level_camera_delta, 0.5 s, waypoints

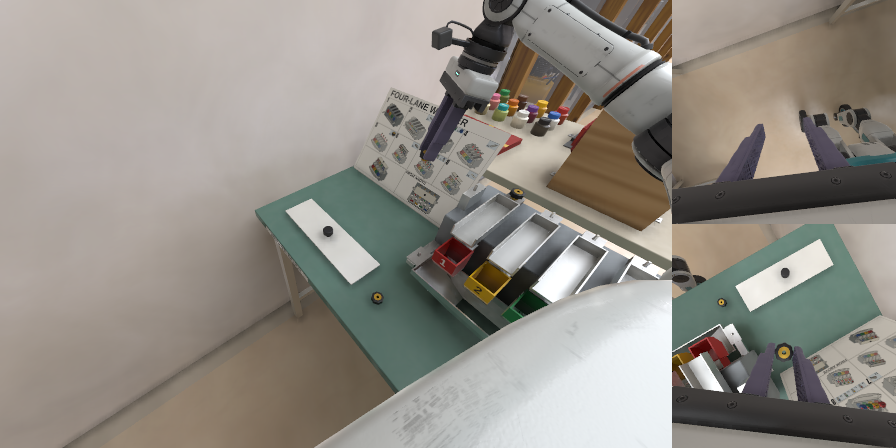R 206 300 513, -23 97 1, 2 0 100, 29. L -412 268 -11, 0 100 0, 89 0 46, 61. Base. Head -27 46. Camera 1359, 0 72 69, 100 0 0

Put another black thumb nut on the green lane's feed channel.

R501500500500500500494 L501500501500500500500 B500500337
